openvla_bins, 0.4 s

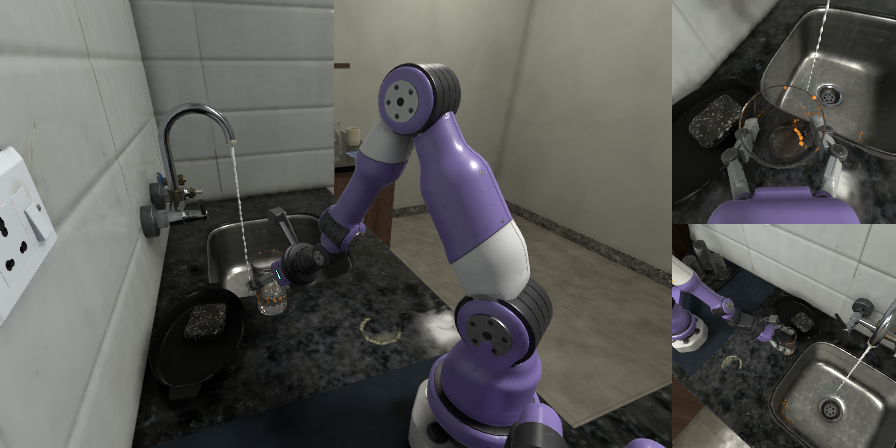R -132 103 656, -60 29 74, 67 -31 67, 62. Camera 442, 0 -90 -43

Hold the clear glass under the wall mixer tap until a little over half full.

125 107 125 128 130 128 160
